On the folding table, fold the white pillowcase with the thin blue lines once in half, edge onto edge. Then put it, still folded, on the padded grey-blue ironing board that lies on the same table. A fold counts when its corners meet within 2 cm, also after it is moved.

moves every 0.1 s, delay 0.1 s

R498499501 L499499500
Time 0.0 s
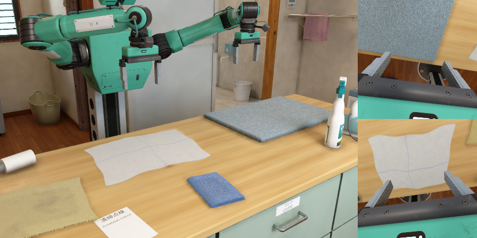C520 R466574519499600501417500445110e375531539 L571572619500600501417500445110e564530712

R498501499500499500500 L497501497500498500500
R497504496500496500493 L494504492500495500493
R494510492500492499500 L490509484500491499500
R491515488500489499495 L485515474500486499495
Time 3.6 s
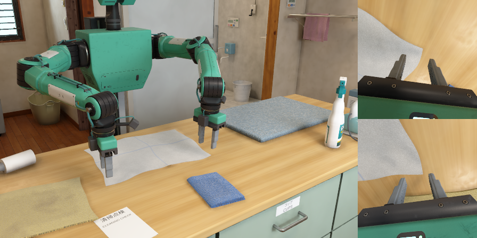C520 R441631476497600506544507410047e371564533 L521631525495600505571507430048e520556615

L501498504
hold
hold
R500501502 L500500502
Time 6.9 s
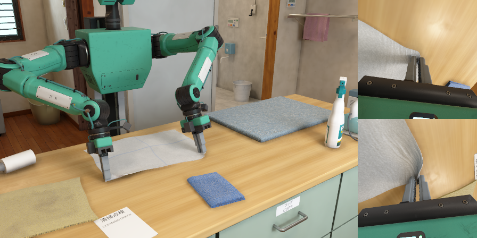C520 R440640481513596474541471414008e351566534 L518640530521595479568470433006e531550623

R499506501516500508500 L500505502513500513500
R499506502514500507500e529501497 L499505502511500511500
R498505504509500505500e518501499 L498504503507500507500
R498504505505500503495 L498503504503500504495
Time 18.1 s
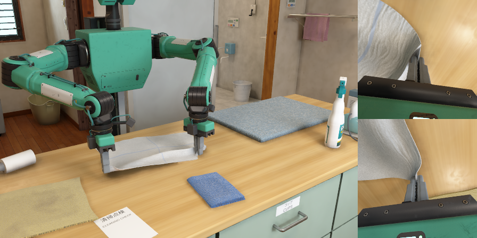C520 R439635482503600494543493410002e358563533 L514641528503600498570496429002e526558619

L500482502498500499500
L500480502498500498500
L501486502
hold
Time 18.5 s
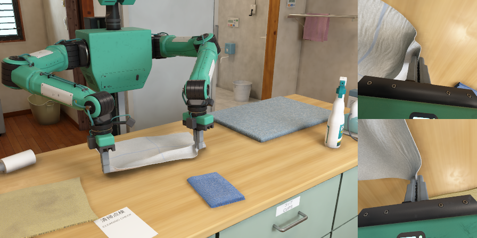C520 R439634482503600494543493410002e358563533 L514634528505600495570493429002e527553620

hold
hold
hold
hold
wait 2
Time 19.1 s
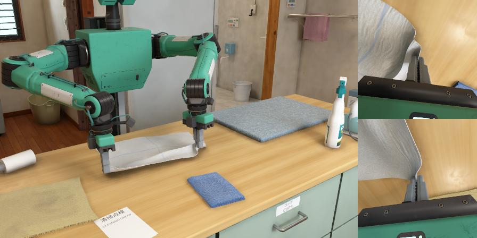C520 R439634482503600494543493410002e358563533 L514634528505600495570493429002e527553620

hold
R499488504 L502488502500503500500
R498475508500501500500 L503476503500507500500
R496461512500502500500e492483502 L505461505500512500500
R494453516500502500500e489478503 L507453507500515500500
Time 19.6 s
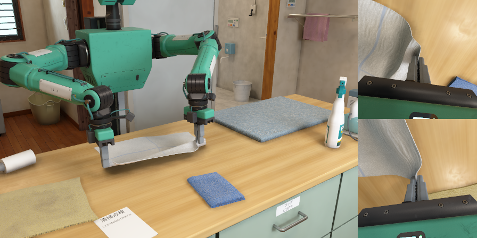C520 R438626485503600494542494409002e355559533 L515626529505600495563493423002e529549622

R492450520501502501500e490479503 L511450508501517501500
R490453523502502501500e488481504 L512453508502517502500
R492462521502501501500 L512462508502514501500
R493471517502501501500 L510471506501510500500
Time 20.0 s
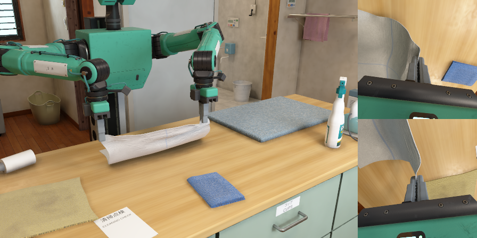C520 R435607493502600496540495408002e349551535 L520607531502600496544496410002e532541626

R496485510 L505486504501506500500
L502495503
hold
hold
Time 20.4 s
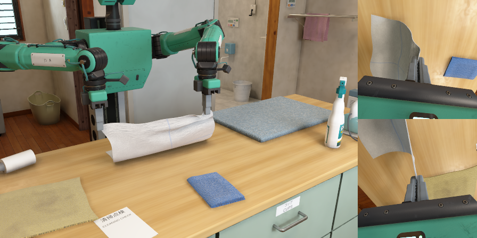C520 R434604495502600497539497408002e347550536 L521603532501600497539497408002e532539627

R500499502
hold
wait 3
R501501504496500499500 L502502504496500498500
R502504507492500497500 L503504507492499496500
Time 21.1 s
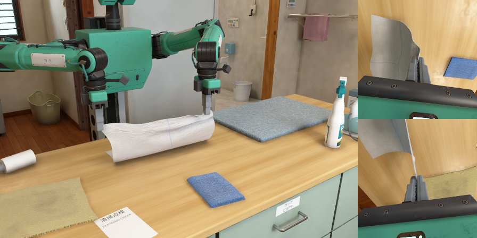C520 R434604495502600496539495408002e347550536 L521604532502600495539495408002e533539628

R502507511487500495500 L504507512488499494500
R503509514484500494500 L504509515485500493500e522488526
R503511515482500493500 L505511517483500492500
R504512516482500492500 L505511517482500492500
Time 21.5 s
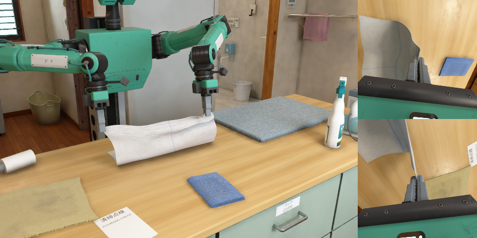C520 R435608500510596475538473412002e339551538 L522607537511596475538473411002e542534639

R504515519482500492500 L504516519482500492500
R503518521483500493500e488508503 L503520522482500493500
R502521523483500493500 L503522524483500493500
R501523524483500493500 L502524526484500493500
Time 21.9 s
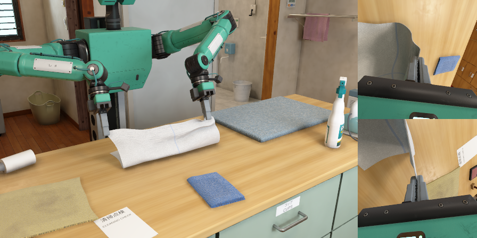C520 R436615508520586452534448421002e333555539 L524615545521585452534448421002e549531650

R498526526486500494500 L499526526486500494500
R496527526488500495500 L496528527488500495500
R496523522491500496500 L496524522491500496500
R497518517494500497500 L497518517494500497500
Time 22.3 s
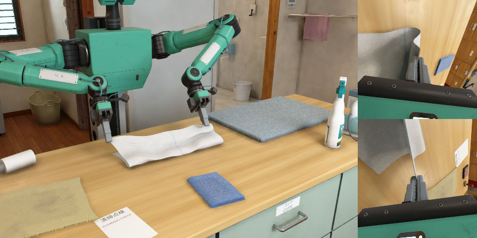C520 R435626517526574439529433432002e331562539 L522625555526574438529433432002e555538655

R498509510497500498500 L498509510497499498500
L499503505
hold
L500500501500500500500
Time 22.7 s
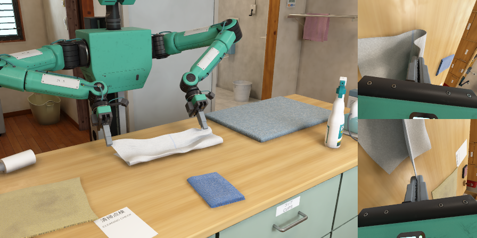C520 R435628520528572437528431433002e331564539 L522628557528572436528431434002e557541656

hold
R500499501
hold
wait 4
R501501502499497500500 L499501507500497500500e499500498
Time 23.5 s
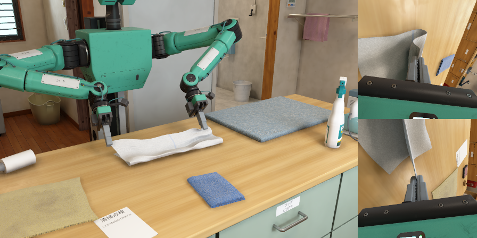C520 R435628520528572437528431433002e331564539 L522628557527572436528431434002e557541656

R502504504499494500500 L498504513499494500500e499502497
R503507506499491500500 L495507520499491499500
R505509506498490500500 L494509524499490499500
R505511506499492499500 L493511525499492499500
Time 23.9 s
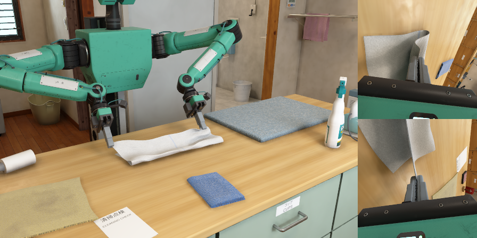C520 R436632521535571439536430438002e329566540 L520631564535571439535430438002e557543655

R504512506 L495512522499495499500
R502512506500498500500 L495513519
R502510505e507504498 L495512515
R501508504e506502498 L496509511
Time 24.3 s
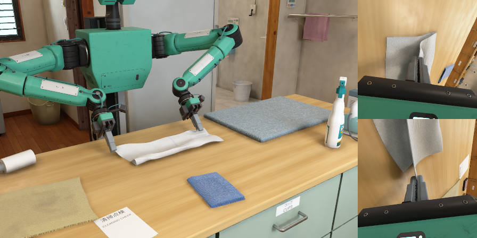C520 R438637523537571441538430440002e330568540 L518636571538570440537429440002e558548655

R500506503e505500498 L497506508
Re503501499 L499503505
hold
hold
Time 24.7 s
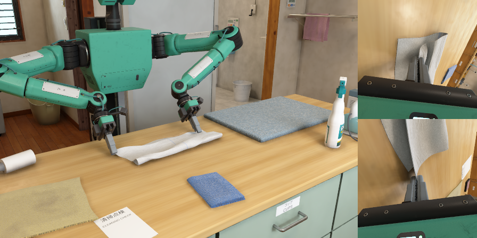C520 R438638524538571440538430440002e331568539 L517638573538570440537429440002e558549656

hold
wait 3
L500499500
hold
hold
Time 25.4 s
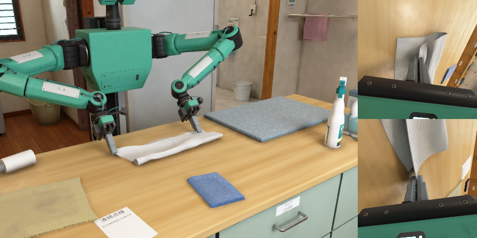C520 R438638524538571441538430440002e331568540 L517638573538570440537429440002e558549655

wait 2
R500498500499500500507
R501496499500500500520
R501494500
R500491502501500501500
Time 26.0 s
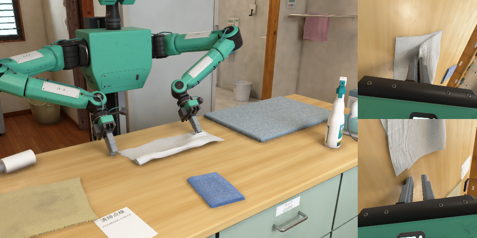C520 R438638523538571441538430440022e331568540 L517638573538570440537429440002e558549655

R496485509504501503500
R493480515507501504504
R496481516508505504500
R502485514508510505503
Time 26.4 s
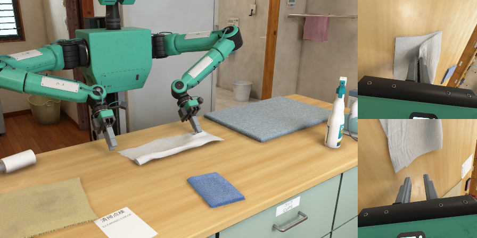C520 R436632527534576445540435435026e330563540 L517638573538570440537429440002e558549655

R509488512509514505500
R513490511509517504504
R514491510509518503500
R514491510508517503503e537493492
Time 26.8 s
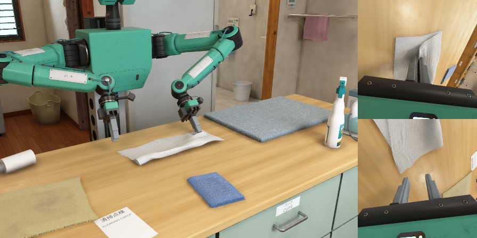C520 R440627531518585450528447420033e344560535 L517638573538571440537429440002e558549655

R514490510509517502500e535492494
R514492511509517501503e533495496
R515494511509518500500 L500499501e499497498
R515498510509517500503
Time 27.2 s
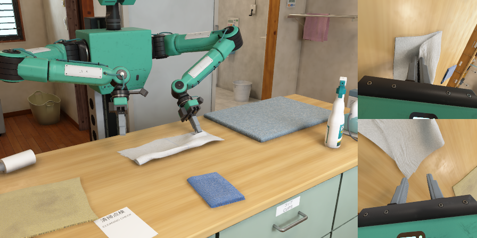C520 R446624535504591458508458409039e357558533 L517638573538570440537429440002e558549655

R516499510509517500500
R515503511509517499503
R515503511509518498500
R515503511509518498503
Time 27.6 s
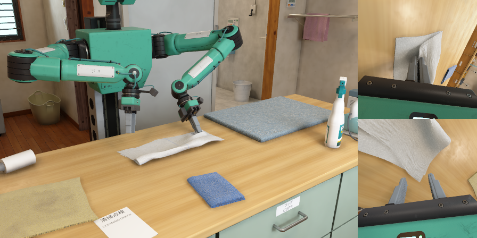C520 R452624539495596471484470406045e366560533 L517638573538571440537429440002e558549655

R516502512509517498500
R517502511509517497503
R517502511508517496500
R517503511508517495503
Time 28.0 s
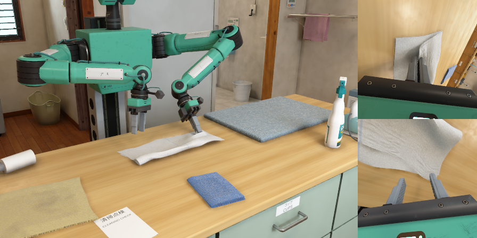C520 R460626544493599485459483410051e373563533 L517638573538570440537429440002e558549655

R517503511508517495500
R517503510508517495500
R515502509506514495500
R511500506504511496500
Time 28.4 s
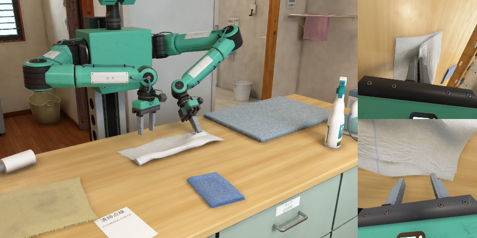C520 R467627548497600497438496422054e377567533 L517638573538571440537429440002e558549655

R505500504502506497500
R502499502501502499503
Re502496500
hold
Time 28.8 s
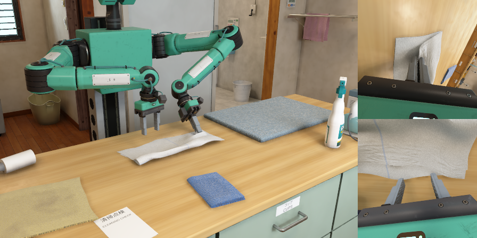C520 R469627549500600501432500427057e377568533 L517638573538570440537429440002e558549655

hold
hold
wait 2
R498500501
hold
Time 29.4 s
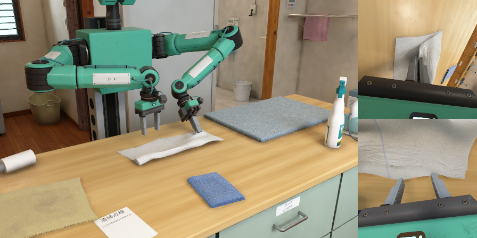C520 R469627549500600500432500427057e377567533 L517638573538570440537429440002e558549655

hold
hold
R502510505500505500491
R504521508500510499485
R505529510500511500500
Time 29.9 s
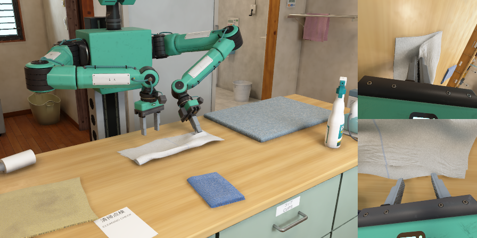C520 R469630550500600501429500430042e378569533 L517638573538570440537429440002e558549655

R504529509499510500500
R502522506499506500500
R500513503
R500505501
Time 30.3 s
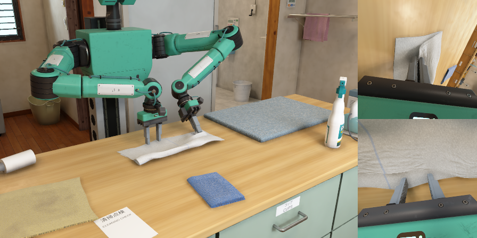C520 R471641553500600500421500439042e380575534 L517638573538571440537429440002e558549655

R499503501
hold
hold
L500499503500505500500
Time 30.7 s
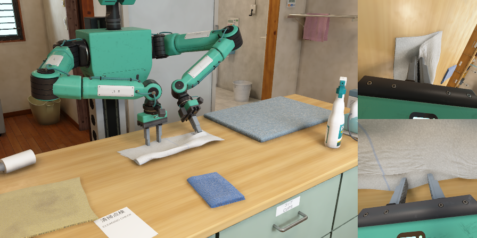C520 R471641553500600500421500439042e380575534 L517638573538570440537429440002e558549655

L500499506500510500500e511505519
L501499510500515500500e518515533
L501500512500519500500e521523543
L502500513500520500500e520522547
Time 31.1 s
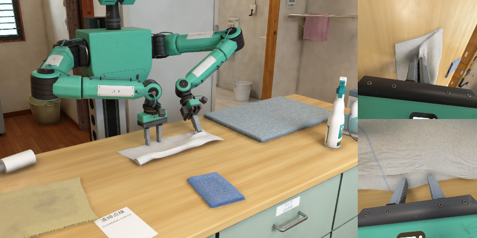C520 R471641553500600500421500439042e380575534 L518638576525571434525429434002e564554667

L501499513500521500500e517521548
L501499513500521500500e513519546
L501500513500520500500e510514542
L501499511500517500500e506508532
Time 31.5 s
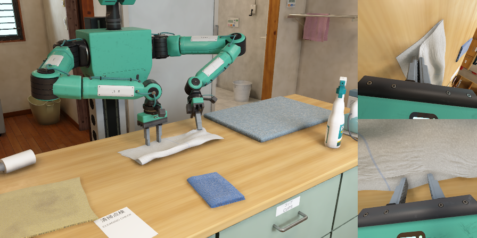C520 R471641553500600500421500439042e380575534 L518638582505571430505429429002e570561686

L500499508500513500500e503507522
L499499505500507500500
hold
hold
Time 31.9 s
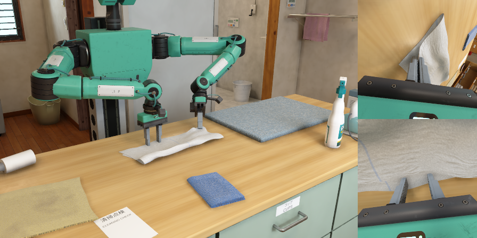C520 R471641553500600500421500439042e380575534 L518638584496571429496429429002e571563692

L500500500500500500500
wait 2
L499499500
hold
L498499500
L498499500
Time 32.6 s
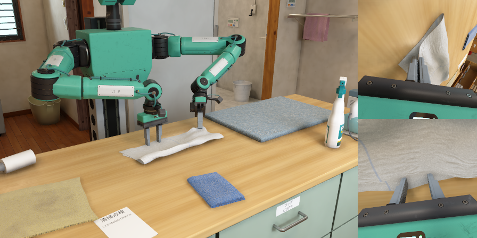C520 R471641553500600500421500439042e380575534 L518638584496571429496429429002e571563692

hold
hold
L499498499500500500507
L499497498500500500520
L499494498
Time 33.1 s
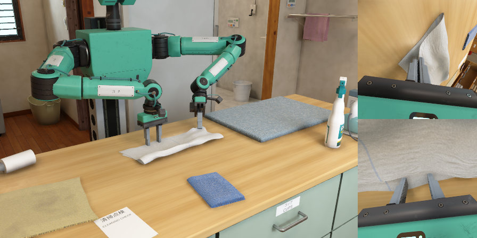C520 R471641553500600500421500439042e380575534 L518638583496571429496429429012e571562692

L499493502502500500503
L500485509505500500500
R499502501 L500480516508501499504
R499497501 L500480515510505499500
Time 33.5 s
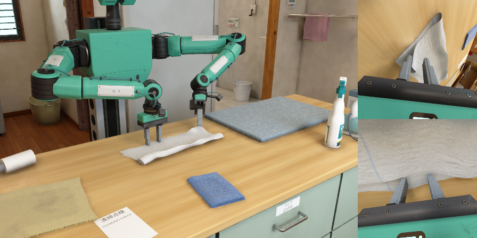C520 R471641553500600500421500438042e380575534 L518633585496574433496432426028e570556693

R499491501 L500483508511508499504
R499484501 L501487499511512498500e495475489
R499479500 L500489494511515498504e496487486
R499478500 L500491492511516498500e496492482
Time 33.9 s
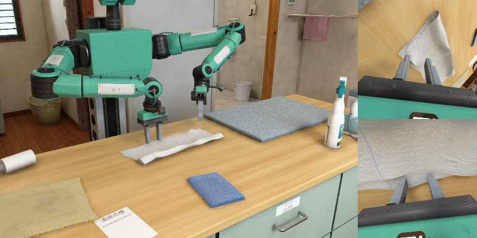C520 R471637553500600500421500438042e380572534 L519627588490583446484445418036e569546691

R498479500 L500492492511517497504e495490479
R496478499 L500495492511517496500
R493479497 L501499493510517495504
R490479495 L502503493510516495500
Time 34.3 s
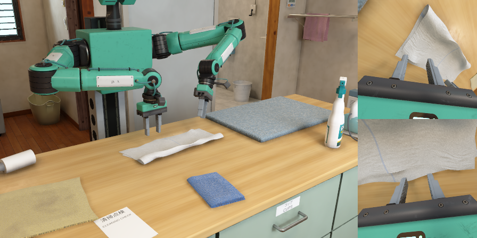C520 R470628553500600500421500438042e378568533 L520625584483591463462459417044e567542683

R489479494 L502506493510516494505
R489478494e490488498 L502506493510516494500
R488478494e489487499 L503505492509516493504e496500482
R489478494 L504505492508516492500e489499470
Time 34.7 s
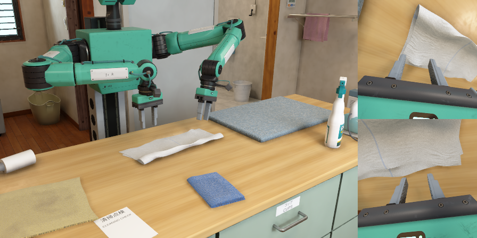C520 R466619550500600500421500438042e374563533 L521627581484597480440475424053e564542672

R489480494 L504506493508516492500e488498470
R491482494 L503503493507514493500
R492487497 L502503496505510495500
R496492499 L501501498502505497500
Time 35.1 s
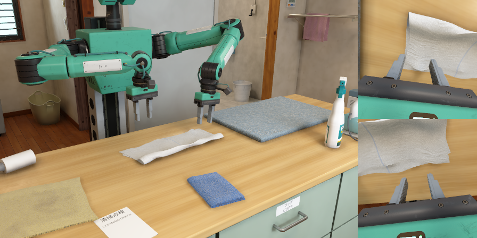C520 R462612547500600500421500438042e370560533 L523629578491599493424489437052e560541662

L501500500
hold
hold
hold
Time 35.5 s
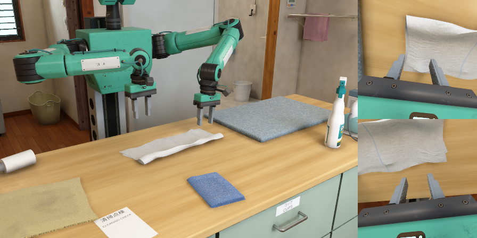C520 R462611547500600500421500438042e369559533 L523630577493600494422491438052e560541662

hold
hold
L500499502
hold
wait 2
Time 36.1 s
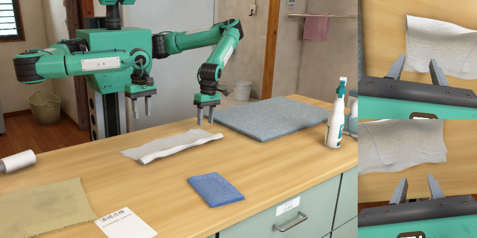C520 R462611547500600500421500438042e369559533 L523630577493600494422491438052e560541662

L500509504
L500519507
L500525508500499500500
L501523506
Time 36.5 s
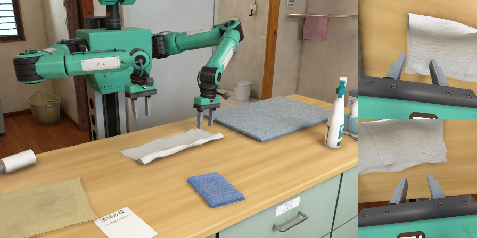C520 R462611547500600500421500438042e369559533 L523636579492600494422491438052e561544662

L500517504
L499510502
L499504500
hold
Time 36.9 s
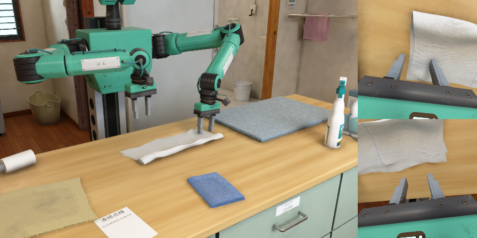C520 R462611547500600500421500438042e369559533 L524640580493600494422491438053e561546661

hold
L498504499
L496504498499500500490
L495504497
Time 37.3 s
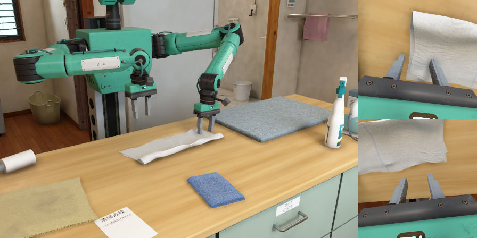C520 R462611547500600500421500438042e370559533 L524641580494600495422493437050e560546661

L493504496499500501485
L492503495500500500500e495500490
L493503496501500499494
L493503496501500499500
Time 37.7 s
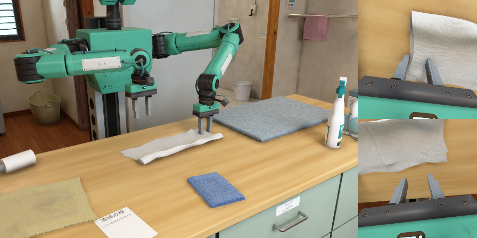C520 R462611547500600500421500438042e369559533 L522641579496600497422495437031e558545657

L496502499502500498496
L497502500504500495500
L497501500507500491495
L497500500509500488500
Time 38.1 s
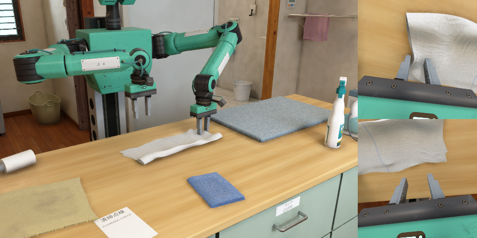C520 R462611547500600500421500438042e370559533 L521641578503600502422504437026e555543652

L497499500511500486496
L497500500512500485500
L496500499513500485495
L496501499511500487500
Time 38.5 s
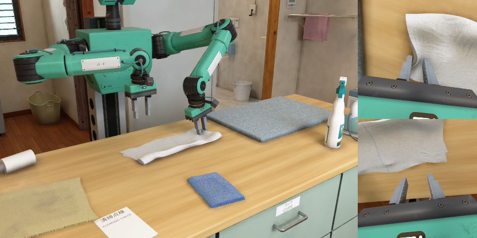C520 R462611547500600500421500438042e370559533 L520639577523596518426529440020e545540640

L497502499508500490494
L498504500502500498500e497508494
L499505501496500505495
L500506502491500511500
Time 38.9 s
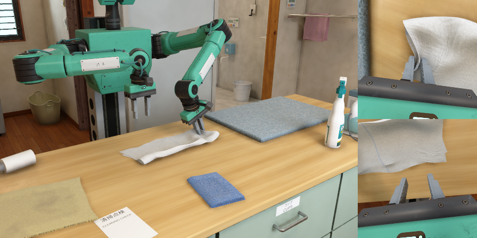C520 R461611546500600500421500438042e369559533 L519639576527594522427535441010e543541636

L501505503488500514500
L501506502487500515500
L501505501489500514500
L499504501493500510500
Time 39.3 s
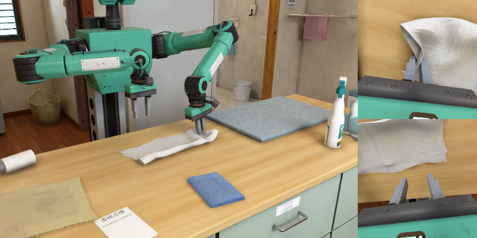C520 R461611547500600500421500438042e369559533 L519640576508600506423510437010e553544648

L498503500496500505495
L498502499498500502495
L498500500
L499496500500500499500
